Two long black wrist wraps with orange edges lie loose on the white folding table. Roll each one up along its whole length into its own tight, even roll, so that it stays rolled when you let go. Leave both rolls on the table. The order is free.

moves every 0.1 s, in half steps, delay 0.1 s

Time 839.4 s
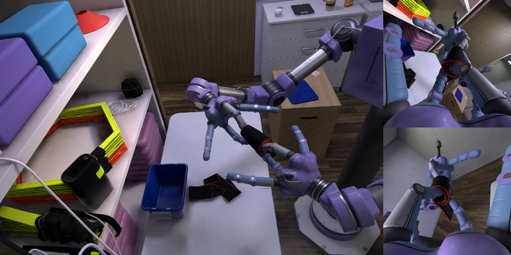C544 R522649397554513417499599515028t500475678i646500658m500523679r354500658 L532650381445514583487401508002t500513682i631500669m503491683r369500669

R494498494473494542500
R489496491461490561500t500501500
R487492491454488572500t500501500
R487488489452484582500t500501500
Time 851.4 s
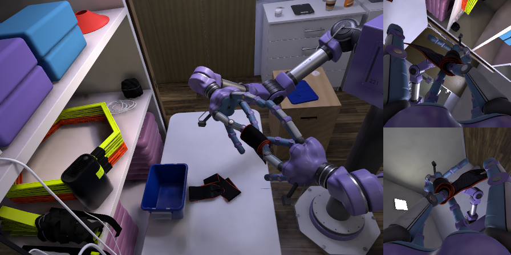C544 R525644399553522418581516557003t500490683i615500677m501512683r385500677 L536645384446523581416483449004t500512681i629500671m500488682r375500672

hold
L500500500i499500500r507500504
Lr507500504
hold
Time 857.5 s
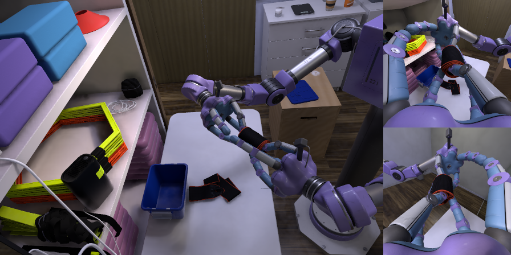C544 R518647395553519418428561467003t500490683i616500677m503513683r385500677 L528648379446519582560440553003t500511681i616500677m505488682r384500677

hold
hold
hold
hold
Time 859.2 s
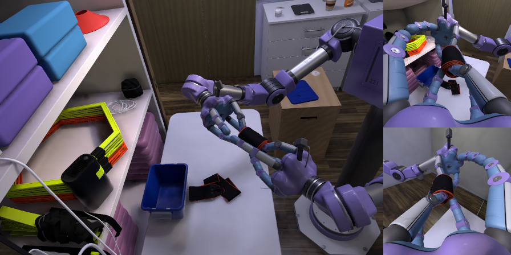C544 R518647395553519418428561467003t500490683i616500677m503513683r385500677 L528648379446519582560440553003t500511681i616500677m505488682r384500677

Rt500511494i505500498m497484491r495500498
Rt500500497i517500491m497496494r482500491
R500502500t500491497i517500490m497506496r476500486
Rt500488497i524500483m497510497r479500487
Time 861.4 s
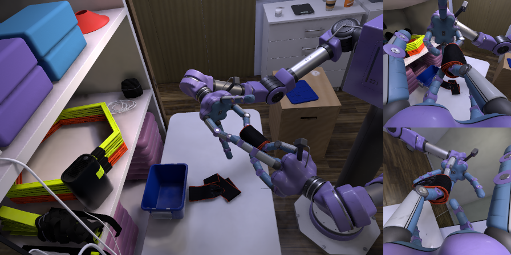C544 R518642392553522418418488444024t500479679i645500659m500522679r354500658 L528648379446519582560440553003t500511681i616500677m505488682r384500677

R506486504440482573500
R509488507440484573500t500499500
R513490509440484575500
R517492511442484579500
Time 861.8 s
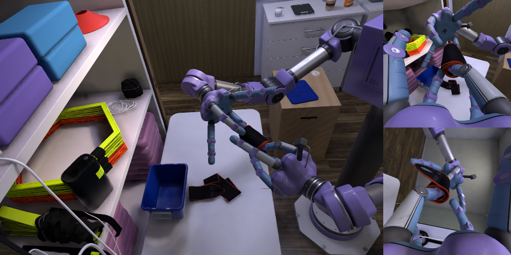C544 R520639393554515417457421458025t500478679i645500659m500522679r354500658 L528648379446519582560440553003t500511681i616500677m505488682r384500677

R517494511444486583500
R515498509452488574500t500501499
R513500507462490557500t500504499m500497500
R506500506479494534500t500506500m500495500
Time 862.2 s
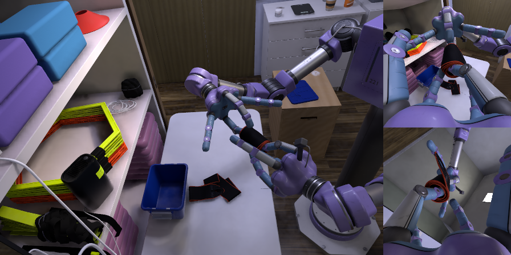C544 R523638395554514417512401491025t500478679i645500659m500522679r354500658 L528648379446519582560440553003t500511681i616500677m505488682r384500677

R502500504491498513500t500505500m500495500
Rt500506500m500494500
Rt500506499m500494499
Rt500506499m500494499
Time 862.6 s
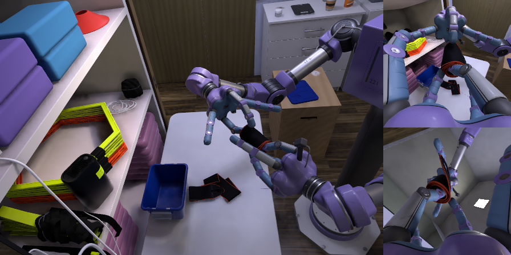C544 R523638396554514417522402498014t500483680i645500659m500516679r354500658 L528648379446519582560440553003t500511681i616500677m505488682r384500677

Rt500506499m500494499
Rt500506499m500495500
Rt500507499m500495500
Rt500502498m500493499
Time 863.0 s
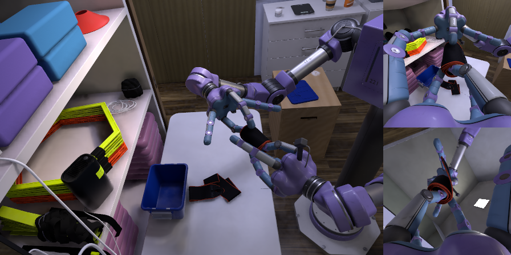C544 R523638396554514417521402498007t500487680i645500659m500513680r354500658 L528648379446519582560440553003t500511681i616500677m505488682r384500677

Rt500504498m500494499
Rt500509496i500500499m500490495r501500501
Rt500513494i497500503m500487492r505500504
Rt500515493i493500506m500484490r508500506
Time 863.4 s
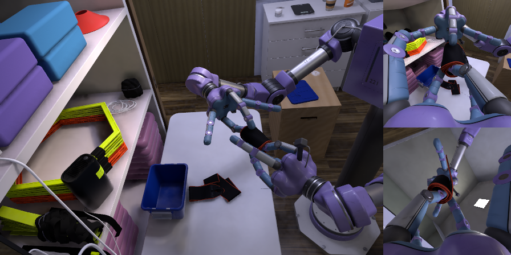C544 R523637396554514417521402498005t500487681i643500660m500511681r354500658 L528648379446519582560440553003t500511681i616500677m505488682r384500677

Ri492500506r508500506
R500502500i491500507r508500506
Ri493500505r508500506
R498502502i493500505r508500505
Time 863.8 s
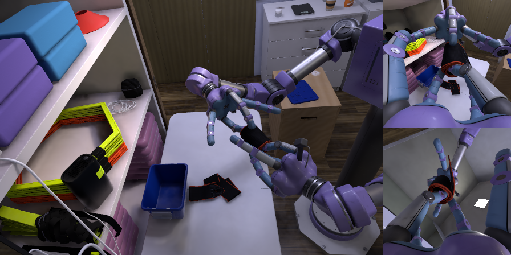C544 R523638396554514417521402498005t500488681i634500668m500512681r364500666 L528648379446519582560440553003t500511681i616500677m505488682r384500677

Ri496500503r508500505
R498502502i496500502r508500505
R498504502i499500500r508500505
R498504502r509500505
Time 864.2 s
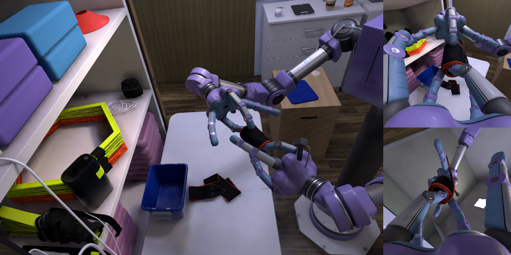C544 R523638396554514417521402498005t500488681i627500672m500512681r374500672 L528648379446519582560440553003t500511681i616500677m505488682r384500677

R498504502
Rr505500502
Rr504500501
Rr503500501
hold
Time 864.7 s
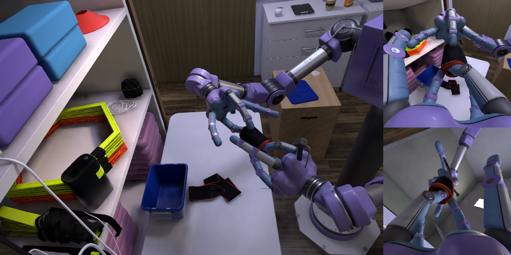C544 R523639396554514417521402498005t500488681i623500675m500512681r384500677 L528648379446519582560440553003t500511681i616500677m505488682r384500677

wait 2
L502498500t500490494i501500500m495517491r499500500
L502498498t500496496i510500495m495509494r490500495
L502498498t500507499i517500491m495498496r483500491
L502496498t500513500i522500487m495491497r479500487
L506496494t500510499i519500487m496489498r481500487
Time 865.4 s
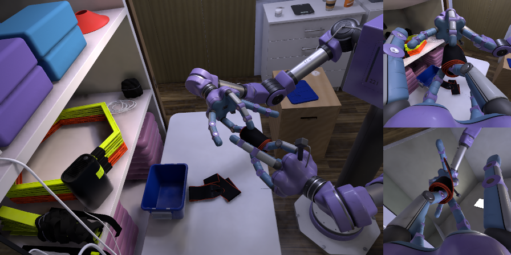C544 R523639396554514417521402498005t500488681i623500675m500512681r384500677 L528648379446519582560440553005t500513680i625500673m504488680r376500673

L511496487t500507498i514500489r485500488
L514498479i506500494m500496501
L516500471t500500499i505500496
R497506508 L521502462t500499501i505500496
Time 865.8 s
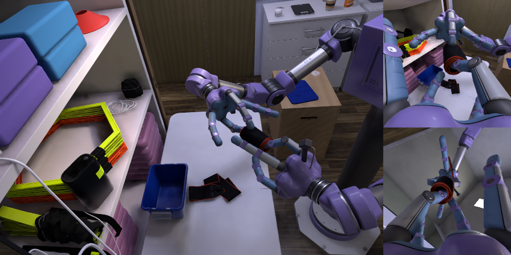C544 R523639396554513417521402498005t500488681i623500675m500512681r384500677 L530647376446519582560440553026t500523678i642500661m500478678r356500659

R495514518500500502500 L530502451t500498501
R491526533500502506500 L545502434i503500497
R488536547499502510500 L558502415
R483548564499502512500 L565500403
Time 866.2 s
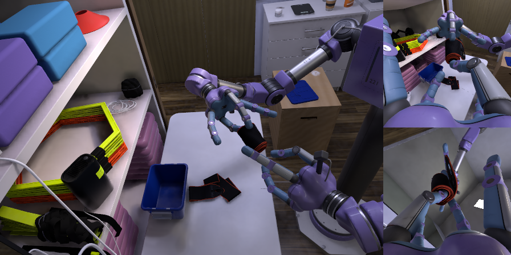C544 R522642400553515416523403498005t500488681i623500675m500512681r384500677 L537647366446519582560440553024t500522679i646500657m500478679r354500657

R480558574499502512500 L561500407
R477568584499502514500 L539500441
R473576594499502516500
R470582603499502518500
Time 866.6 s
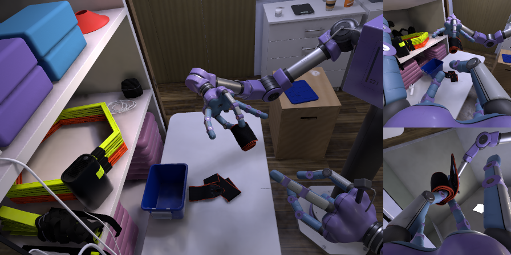C544 R517654415549519415533405498005t500488681i623500675m500512681r384500677 L549647348446519582559440553024t500522679i646500657m500478679r354500657

R468588605499502518500
R468592607500502520500
R466596609502502520500
R466598607501502518500
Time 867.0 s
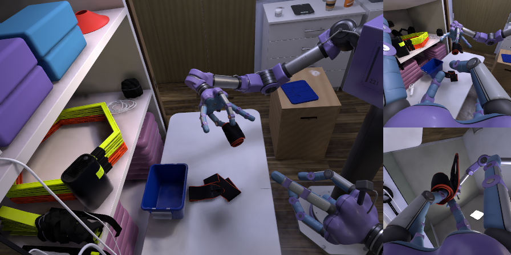C544 R511673437544525414545411498004t500488681i623500675m499512681r384500677 L548647348446519582560440553024t500522679i646500657m500478679r354500657

R468596605499502518500 L500500500
R468598601499502518500
R470596597501502518500
R471594591501502518500
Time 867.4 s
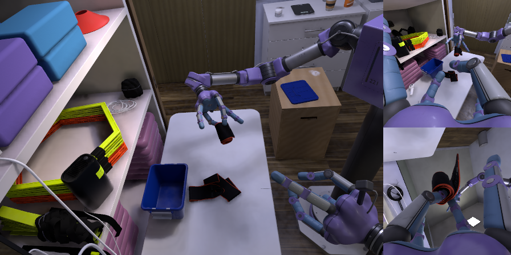C544 R504693460539530413557418497004t500488681i623500675m499512681r384500677 L548647348446519582560440553024t500522679i646500657m500478679r354500657

R473592584501502518500
R476590578501500518500
R480586572503500518500
R483582566503500518500
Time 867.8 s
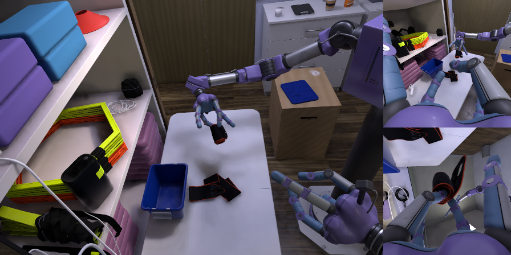C544 R498714478534535413567426497004t500488681i623500675m499512681r384500677 L548647348446519582560440553024t500522679i646500657m500478679r354500657

R487580561506500520500
R492574551506498520500
R497568544508496519500
R503562536510496519500
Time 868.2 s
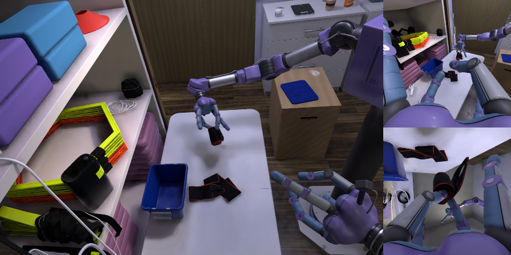C544 R495731492530541414577436496004t500488681i623500675m499512681r384500677 L548647348446519582560440553024t500522679i646500657m500478679r354500657

R508554527511496517500
R507532515507496511500
hold
hold
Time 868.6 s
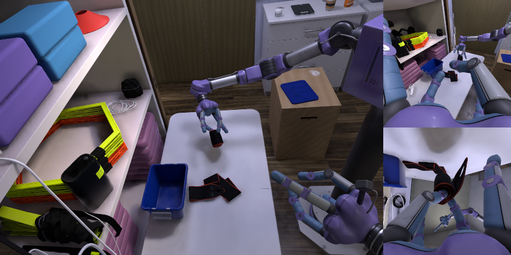C544 R496741498527549417584445495004t500488681i623500675m499512681r384500677 L548647348446519582560440553024t500522679i646500657m500478679r354500657

R500500500
hold
hold
hold
